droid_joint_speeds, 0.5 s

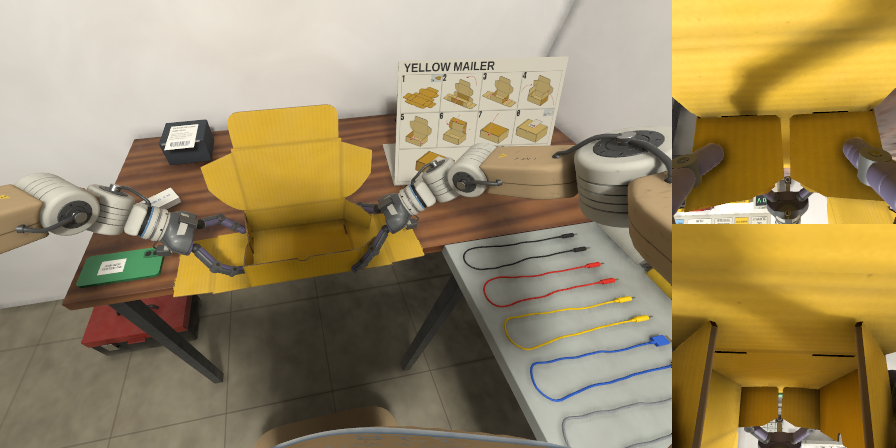R joints 78 28 -116 60 -17 43 -35, 486 -121 882, 1 79 -62, -100 2 0, 126, tips 0 -85 140, 0 77 144. L joints 82 28 -113 62 -24 41 -37, 489 114 904, 0 -76 -65, 100 -1 0, 86, tips 0 51 146, 0 -52 146. Torso joints 546. Base. Camera 96 -15 1411, 63 -12 -76, -19 -98 0

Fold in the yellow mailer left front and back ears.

[0.00, 0.00, 0.00, 0.00, 0.00, 0.00, 0.00, 0.00, 0.000, 0.009, 0.001, 0.000, 0.005, -0.001, -0.01, -0.06, 0.03, 0.00, -0.01, -0.05, 0.03, 0.31, 0.000, -0.004, 0.001, 0.000, 0.006, 0.001, 0.000, 0.000, 0.000, 0.000]
